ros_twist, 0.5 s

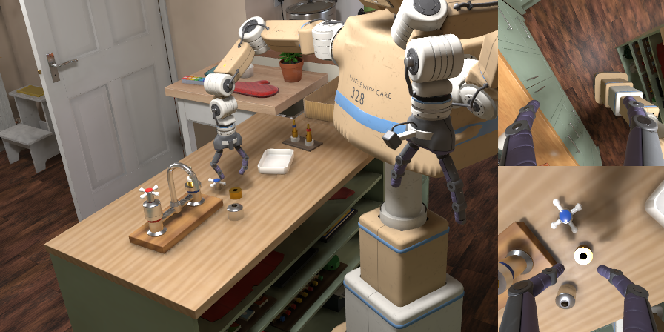R 267 -525 91, 1 0 -100, -99 17 -1, 51, tips 0 -34 145, 0 33 146. L 366 455 483, 2 0 -100, 0 -100 0, 126, tips 0 75 146, 0 -74 147. Base. Camera 1003 1102 1015, -39 -80 -45, -87 49 -10

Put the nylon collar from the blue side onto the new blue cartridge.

right_twist: {linear: {x: 0.145, y: -0.004, z: 0.155}, angular: {x: 0.00, y: 0.01, z: -0.15}}
right_gripper: {position: 0.051}
right_thumb: {thumb_x: 0.000, thumb_y: 0.000, thumb_z: 0.000}
right_index: {index_x: 0.000, index_y: 0.000, index_z: 0.000}
left_twist: {linear: {x: 0.001, y: 0.000, z: 0.000}, angular: {x: 0.00, y: 0.00, z: 0.00}}
left_gripper: {position: 0.126}
left_thumb: {thumb_x: 0.000, thumb_y: 0.000, thumb_z: 0.000}
left_index: {index_x: 0.000, index_y: 0.000, index_z: 0.000}
cmd_vel: {linear: {x: 0.000, y: 0.000}, angular: {z: 0.000}}
